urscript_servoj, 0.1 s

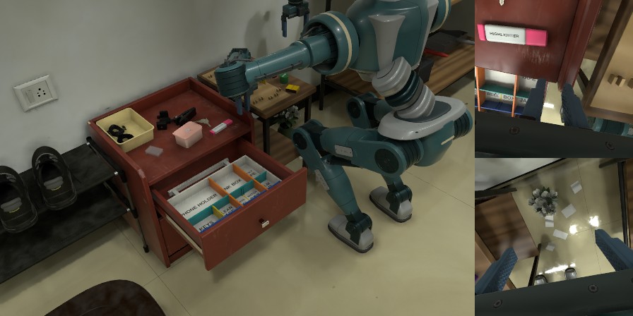R joints 91 15 -98 53 -84 85 -143, 604 -130 598, -1 0 -100, -1 -100 0, 110. L joints 63 87 -82 127 77 -76 47, 311 361 528, 0 0 -100, 9 -100 0, 24. Torso joints 52. Base. Camera -805 1071 1386, 66 -40 -64, -56 -83 -7
servoj([1.5941, 0.2705, -1.7103, 0.9206, -1.4723, 1.4858, -2.4921]) # right
rq_move(0) # right
servoj([1.1051, 1.5258, -1.4389, 2.2241, 1.3449, -1.3208, 0.8195]) # left
rq_move(199) # left
set_torso([0.052])
set_base([0.000, 0.000, 0.0000])

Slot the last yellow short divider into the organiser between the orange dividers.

servoj([1.2182, 1.3200, -1.4484, 2.1704, 1.3733, -1.4375, 0.9517]) # left
set_base([0.000, 0.000, -0.0005])
